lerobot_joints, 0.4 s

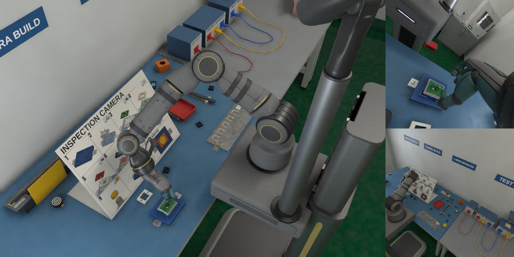R joints -1 55 50 95 -8 70 -115, 287 273 87, -6 -6 -100, -97 25 5, 28, tips 13 11 91, 13 67 91, 5 36 62. Torso joints 576. Base. Camera -107 758 1092, 34 -57 -75, -86 -52 0
{"j1.pos": -0.9, "j2.pos": 54.8, "j3.pos": 49.7, "j4.pos": 94.8, "j5.pos": -8.0, "j6.pos": 70.4, "j7.pos": -115.0, "grip.pos": 34, "thumb_x.pos": 13.2, "thumb_y.pos": 11.4, "thumb_z.pos": 90.8, "index_x.pos": 13.0, "index_y.pos": 66.9, "index_z.pos": 91.2, "middle_x.pos": 5.1, "middle_y.pos": 36.5, "middle_z.pos": 62.1, "t1.pos": 575.6, "forward.pos": 0.0, "left.pos": 0.0, "turn_left.pos": 0.0}

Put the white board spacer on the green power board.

{"j1.pos": 10.8, "j2.pos": 48.3, "j3.pos": 49.1, "j4.pos": 102.2, "j5.pos": 3.6, "j6.pos": 51.8, "j7.pos": -102.0, "grip.pos": 35, "thumb_x.pos": 12.5, "thumb_y.pos": 10.7, "thumb_z.pos": 90.9, "index_x.pos": 12.8, "index_y.pos": 67.0, "index_z.pos": 91.6, "middle_x.pos": 5.1, "middle_y.pos": 36.5, "middle_z.pos": 62.3, "t1.pos": 575.6, "forward.pos": 0.0, "left.pos": 0.0, "turn_left.pos": 0.0}
